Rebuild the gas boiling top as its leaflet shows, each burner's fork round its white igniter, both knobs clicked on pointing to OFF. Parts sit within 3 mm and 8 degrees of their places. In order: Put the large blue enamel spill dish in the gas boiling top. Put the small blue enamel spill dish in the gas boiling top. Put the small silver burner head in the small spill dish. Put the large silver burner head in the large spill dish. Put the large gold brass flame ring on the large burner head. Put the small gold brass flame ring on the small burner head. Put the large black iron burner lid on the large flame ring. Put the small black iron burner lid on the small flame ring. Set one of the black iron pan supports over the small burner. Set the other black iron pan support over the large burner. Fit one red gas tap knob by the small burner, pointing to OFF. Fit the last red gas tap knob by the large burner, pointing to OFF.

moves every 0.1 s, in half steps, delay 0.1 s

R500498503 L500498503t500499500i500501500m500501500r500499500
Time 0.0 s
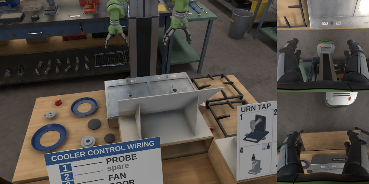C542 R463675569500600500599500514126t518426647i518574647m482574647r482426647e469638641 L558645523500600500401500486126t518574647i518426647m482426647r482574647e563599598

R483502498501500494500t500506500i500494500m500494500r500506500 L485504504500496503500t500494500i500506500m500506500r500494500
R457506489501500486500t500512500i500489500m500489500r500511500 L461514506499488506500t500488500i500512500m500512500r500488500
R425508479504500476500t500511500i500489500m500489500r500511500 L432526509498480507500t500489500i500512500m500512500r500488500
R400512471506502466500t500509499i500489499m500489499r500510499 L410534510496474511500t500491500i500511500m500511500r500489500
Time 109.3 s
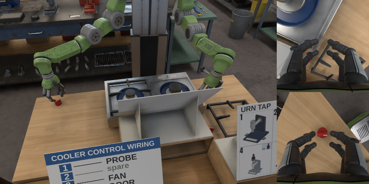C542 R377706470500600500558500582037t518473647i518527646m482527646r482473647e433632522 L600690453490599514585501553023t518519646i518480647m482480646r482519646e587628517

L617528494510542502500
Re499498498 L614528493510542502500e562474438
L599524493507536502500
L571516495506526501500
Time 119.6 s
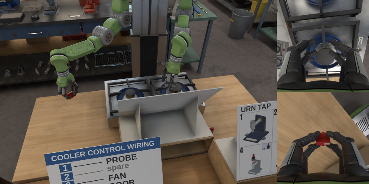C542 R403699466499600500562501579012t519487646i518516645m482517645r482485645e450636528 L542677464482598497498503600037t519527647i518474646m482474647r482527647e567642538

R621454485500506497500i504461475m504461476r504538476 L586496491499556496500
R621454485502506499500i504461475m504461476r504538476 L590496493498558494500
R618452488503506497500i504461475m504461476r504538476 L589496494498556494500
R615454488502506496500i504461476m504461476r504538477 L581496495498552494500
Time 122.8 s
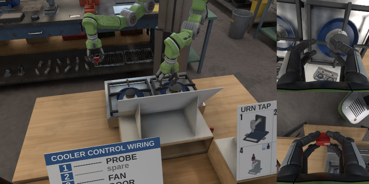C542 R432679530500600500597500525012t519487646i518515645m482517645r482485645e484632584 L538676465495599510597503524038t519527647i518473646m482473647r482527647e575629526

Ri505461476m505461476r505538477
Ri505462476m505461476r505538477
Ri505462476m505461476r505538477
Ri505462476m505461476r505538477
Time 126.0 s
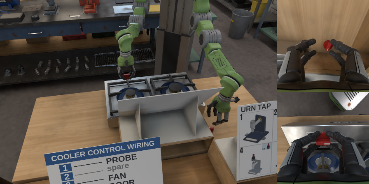C542 R482688495500600500598500518012t519487646i518515645m482517645r482485645e498636571 L598705420495600502516503401038t519527647i518473646m482473647r482527647e595626494

Ri506462476m505461476r506538477e499520490 L481506477496512501500
Ri506462476m505461475r506538476e499520490
Ri506462476m505461475r506538476e497520490
Ri506462476m506461475r506538476e497520490 L498496504498500501500
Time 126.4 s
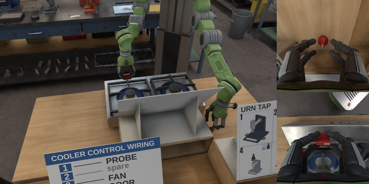C542 R482688496500600500598500518012t519487646i518515645m482517645r482485645e498636571 L596706416495600501510502401038t519527647i518473646m482473647r482527647e595625491

Ri506462476m506461476r506538477e497520490
Ri506462476m506461476r506538477e499520490
Ri506462476m506461475r506538476e499520490
Ri506462476m506461475r506538476e499520490
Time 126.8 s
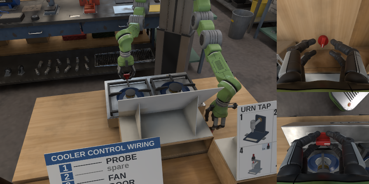C542 R482688496500600500598500518012t519487646i518515645m482517645r482485645e498636571 L596706416494600501510501401038t519527647i518473646m482473647r482527647e595625491

Ri506462476m506461475r506538476
R497500503i506462476m506461475r506538476 L498496504
Ri506462476m506461475r506538476
R498498504i506462476m506461475r506538476
Ri506462476m506461475r506538476e498520491
Ri506462476m506461475r506538476e498520491 Le500496497
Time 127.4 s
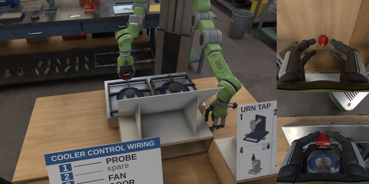C542 R482688496500600500598500518012t519487646i518515645m482517645r482485645e498637571 L596706417494600501510501401038t519527647i518473646m482473647r482527647e595625492

Ri506462476m506461475r506538476
Ri506462476m506461475r506538476
Ri506462476m506461475r506538476 L498506504
Ri506462476m506461475r506538476 L497526503499502498500
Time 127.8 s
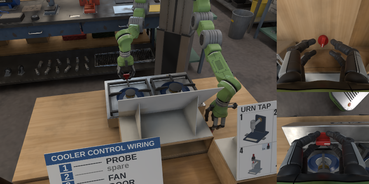C542 R482688496500600500598500518012t519487646i518515645m482517645r482485645e498638571 L596706416494600501510501401038t519527647i518473646m482473647r482527647e595625491

Ri506462476m506461475r506538476 L498540501
Ri506462476m506461475r506538476 L498542501
Ri506462476m506461475r506538476 L500536503
Ri506462476m506461475r506538476 L500522503
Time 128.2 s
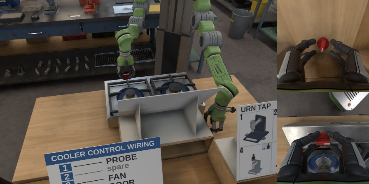C542 R482688496500600500598500518012t519487646i518515645m482517645r482485645e498638571 L595714416495600501509501400038t519527647i518473646m482473647r482527647e594627489

Ri506462476m506461475r506538476 L500510503t500495500i500504500m500505500r500495500
Ri506462476m506461475r506538476
Ri506462476m506461475r506538476 L498500504t500495500i500504500m500505500r500495500
Ri506462476m506461475r506538476 Lt500495500i500504500m500505500r500495500
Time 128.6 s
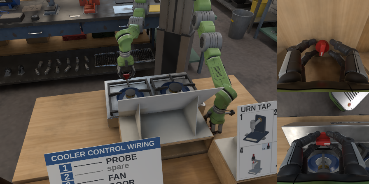C542 R482688496500600500598500518012t519487646i518515645m482517645r482485645e498638571 L596717416495600500509501400032t519524647i518476646m482476647r482524647e594627489

Ri506462476m506461475r506538476 Lt500495500i500504500m500505500r500495500
Ri506462476m506461475r506538476 Lt500495500i500504500m500505500r500495500
Ri506462476m506461475r506538476 Lt500495500i500504500m500505500r500495500
Ri506462476m506461475r506538476 Lt500496498i500505498m500505498r500494498
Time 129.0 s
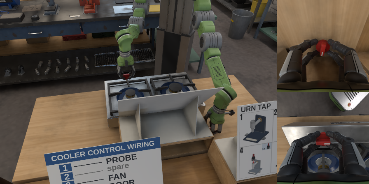C542 R482688496500600500598500518012t519487646i518515645m482517645r482485645e498638571 L595717416495600500509500400024t519520647i518479647m482481647r482519647e594627488

Ri506462476m506461475r506538476 Lt500485493i500521491m500521490r500478490
Ri506462476m506461475r506538476 Lt500475487i500535481m500535480r500465480
Ri506462476m506461475r506538476 Lt499472485i500538477m500539476r500462476
Ri506462476m506461475r506538476 L501498504i500537479r500463478
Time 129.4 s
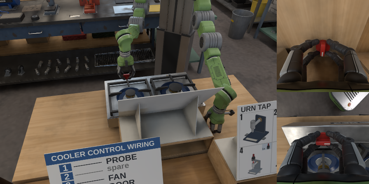C542 R482688496500600500598500518012t519487646i518515645m482517645r482485645e498638571 L595718416495600500509501400016t520515645i518483645m482485645r482515645e594627489

Ri506462476m506461475r506538476 Li500537478m500537478
Ri506462476m506461475r506538476 L500490503
Ri506462476m506461475r506538476e500498497 L500478503e499504506
Ri506462476m506461475r506538476 L501466504e501504510
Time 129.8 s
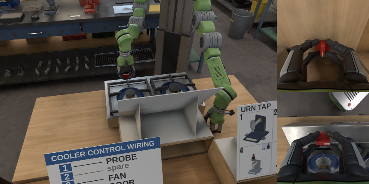C542 R482688496500600500598500518012t519487646i518515645m482517645r482485645e498638571 L595717416495600500509501400016t520515645i518484645m482485645r482515645e594627489

Ri506462476m506461475r506538476 L506462510e503504513
Ri506462476m506461475r506538476 L518468519
Ri506462476m506461475r506538476 L537488532
Ri506462476m506461475r506538476 L545502538501502502500
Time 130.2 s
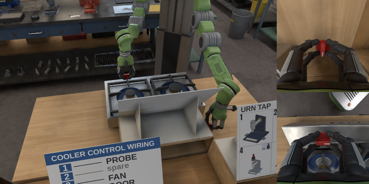C542 R482688496500600500598500518012t519487646i518515645m482517645r482485645e498637571 L598710418495600500510500400015t520515645i518484645m482485645r482515645e595629493

Ri506462476m506461475r506538476 L541506534
Ri506462476m506461475r506538476 L528504524
Ri506462476m506461475r506538476 L512500514
Ri506462476m506461475r506538476
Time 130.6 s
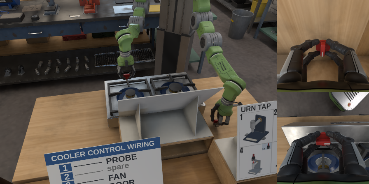C542 R482688496500600500598500518012t519487646i518515645m482517645r482485645e498637571 L606712424494600500509501400015t520515645i518484645m482485645r482515645e599633499

Ri506462476m506461475r506538476 L500498503
Ri506462476m506461475r507538476
Ri506462476m506461475r507538476 L500498503499502498500
Ri507462476m506461475r507538476 L498500504497510497500
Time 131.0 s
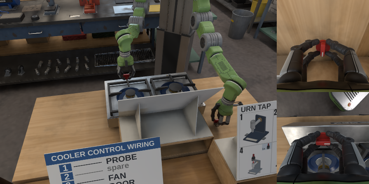C542 R482688496500600500598500518012t519487646i518515645m482517645r482485645e498637571 L607712425495600501509501400015t520515645i518484645m482485645r482515645e599633499

Ri507462476m506461475r507538476 L498506504497512497500
Ri507462476m506461475r507538476 L497516503
Ri507462476m506461475r507538476 L498520501
Ri507462476m506461475r507538476 L500520503
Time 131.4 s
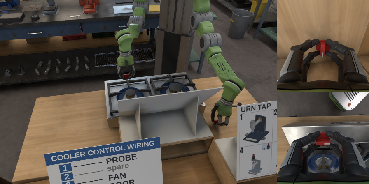C542 R482688496500600500598500518012t519487646i518515645m482517645r482485645e498637571 L606714425496600500503500400015t520515645i518484645m482485645r482515645e598634500

Ri507462476m507461475r507538476 L500514503
Ri507462476m507461475r507538476 L500508503
Ri507462476m507461475r507538476
Ri507462476m507461475r507538476 L498500504
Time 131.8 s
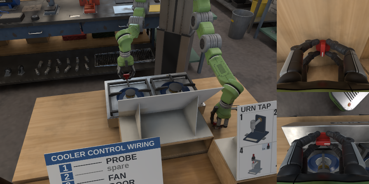C542 R482688496500600500598500518012t519487646i518515645m482517645r482485645e498637571 L607718425496600500503500400015t520515645i518484645m482485645r482515645e599635499

Ri507462476m507461475r507538476 Li501537478m501536478r501464478
Ri507462476m507461475r507538476 Li501537478m501536478r501464478
Ri507462476m507461475r507538476 Li501537478m501536478r501464478
Ri507462476m507461475r507538476 Lt499485494i501522490m501522490r501478490
Ri507462476m507461475r507538476 Lt500499500i500502500m500502500r500498500
